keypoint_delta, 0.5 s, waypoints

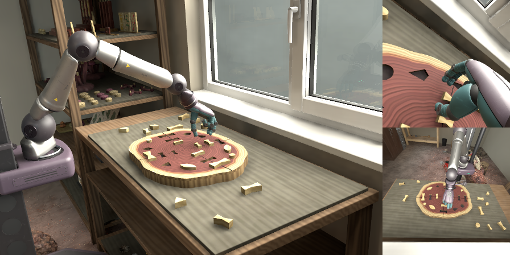R 13 495 1427, -5 100 -2, 90 5 42, 45, tips 15 17 124, 23 77 126, 7 78 126, -10 40 66, -22 39 60. Base. Camera 582, -2 31 95, 100 6 0

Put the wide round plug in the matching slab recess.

R504500712516504502504498506t500500500i500499500m500499500r500500500l501500500 B500500500
